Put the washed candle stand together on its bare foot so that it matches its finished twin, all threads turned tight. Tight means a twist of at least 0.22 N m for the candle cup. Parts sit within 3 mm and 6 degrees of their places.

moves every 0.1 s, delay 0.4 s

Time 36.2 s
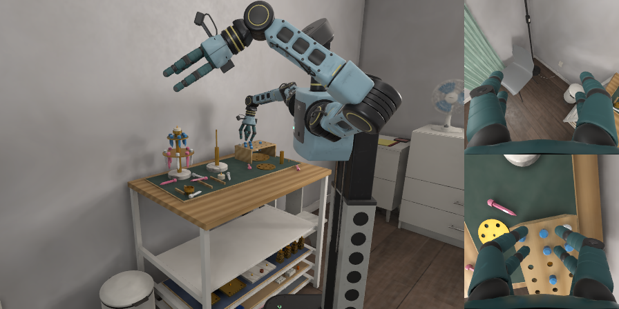C516 R525612728492598484434507574039t519472631i519528631m481528631r481472631e576539679 L470509444416555500500500600112t519566631i519434631m481434631r481566631e576523427

R535503480490450483500
R534503482489450482500
R533504484488451482500
R532504486487451482500
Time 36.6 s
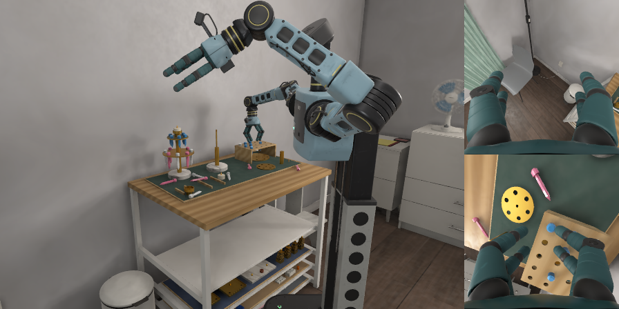C516 R535612722515597480409521536039t519472631i519528631m481528631r481472631e577537678 L470509444416555500500500600112t519566631i519434631m481434631r481566631e576523427

R531505487485452481500
R530505489485452481500
R528505490484453481500
R527505492484453481500
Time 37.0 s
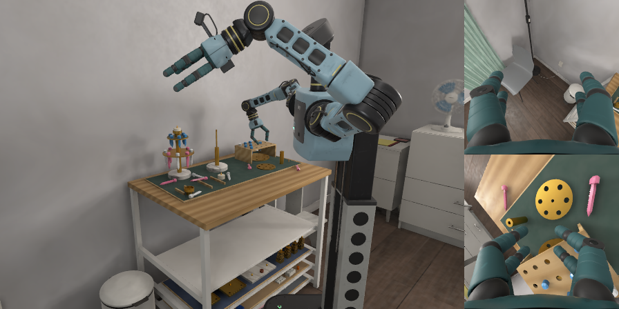C516 R546613716542590485410539483039t519472631i519528631m481528631r481472631e578536678 L470509444416555500500500600112t519566631i519434631m481434631r481566631e576523427

R525505493483454480500e502499500
R524505494483454480500
R522505494482455480500
R521505495482455479500
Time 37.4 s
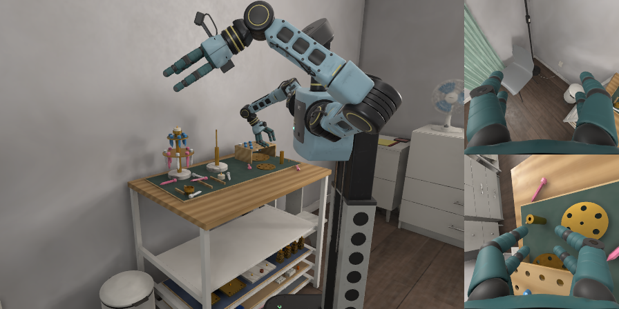C516 R555615713563578500440548435039t519472631i519528631m481528631r481472631e578535678 L470509444416555500500500600112t519566631i519434631m481434631r481566631e576523427

R520505496482456478500
R519506497482456478500
R517507498482458478500
R515507498483460479500
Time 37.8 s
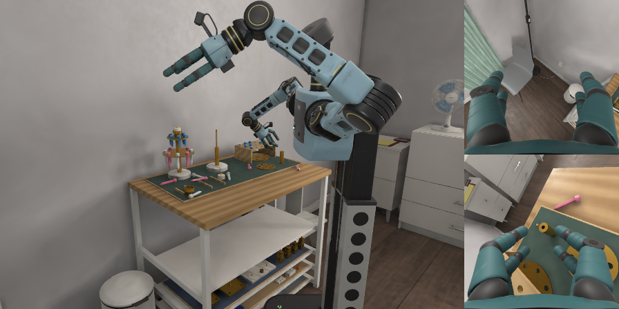C516 R563616712573565521490540409039t519472631i519528631m481528631r481472631e579533678 L470509444416555500500500600112t519566631i519434631m481434631r481566631e576523426

R512506499486467483500
R510505499490475487500
hold
R503501500497493496500
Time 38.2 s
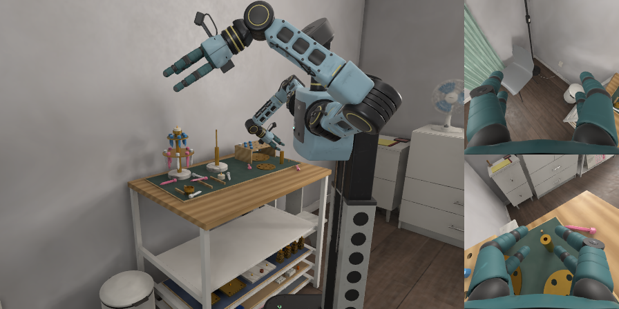C516 R569618712571553547546516413039t519472631i519528631m481528631r481472631e579531677 L470509444416555500500500600112t519566631i519434631m481434631r481566631e576523426

R501500500
R501500500
hold
hold
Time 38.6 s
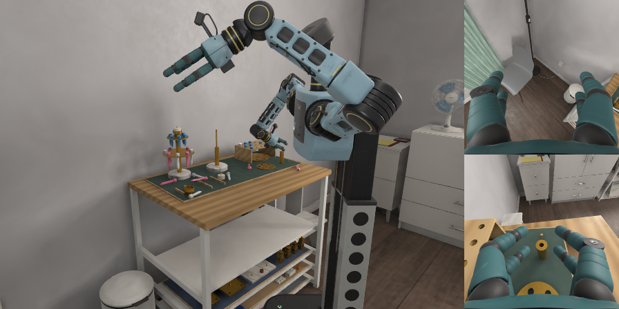C516 R571620712566549557565502424039t519472631i519528631m481528631r481472631e579530677 L470509444416555500500500600112t519566631i519434631m481434631r481566631e576524426

hold
hold
R501500500
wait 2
R503504502
R504508504
R507514506
R508518508
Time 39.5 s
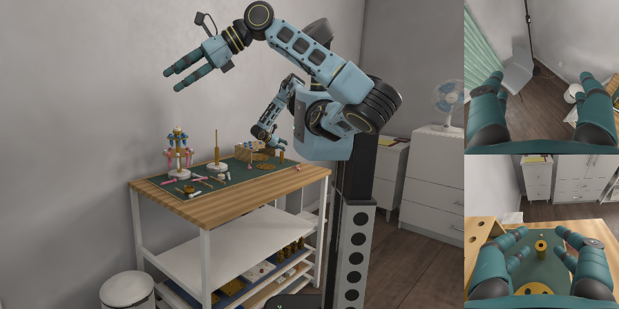C516 R571620712566549557565501424039t519472631i519528631m481528631r481472631e579530677 L470509444416555500500500600112t519566631i519434631m481434631r481566631e576524426

R508517508
R507515506
R505509503500499501500
hold
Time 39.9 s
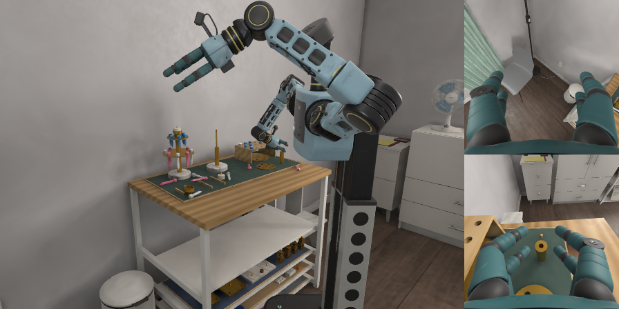C516 R573623714566549557565501424039t519472631i519528631m481528631r481472631e578532678 L470509444416555500500500600112t519566631i519434631m481434631r481566631e576524426

hold
R501500500t500505500i500494500m500494500r500506500
Rt500511500i500488500m500488500r500512500
Rt500511500i500488500
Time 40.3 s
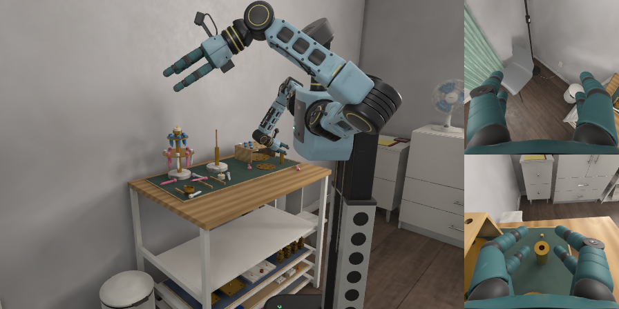C516 R574627715565550557566501424039t519472631i519528631m481528631r481472631e577534678 L470509444416555500500500600112t519566631i519434631m481434631r481566631e576524426

R501500500t500502500i500495499m500496499r500504499
Rt500509497i500484494m500485495r500515495
Rt500516493i500474487m500473487r500526487
Rt500522490i500469482m500467482r500533482
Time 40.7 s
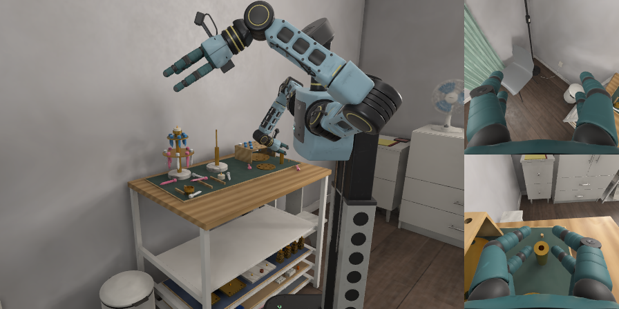C516 R574627715565550558566502425022t519481631i519519631m481520631r481481631e577534678 L470509444416555500500500600112t519566631i519434631m481434631r481566631e576524426

Rt500514492i500479487
Rt500510496i500487493m500476488r500524488
Rt500503499i500496498m500489495r500512495
Rt500497502i500505503m500500501r500501500
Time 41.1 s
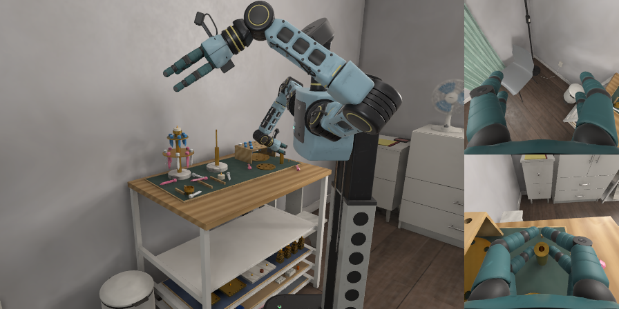C516 R575627716565549558566502425000t519492627i519502625m481512629r481488629e577534678 L470509444416555500500500600112t519566631i519434631m481434631r481566631e576524426

Rt500493503i500511504m500505502r500496502
Rt500493503i500513505m500508503r500493503
Rt500495503i500510504m500507503r500494503
Rr500496502
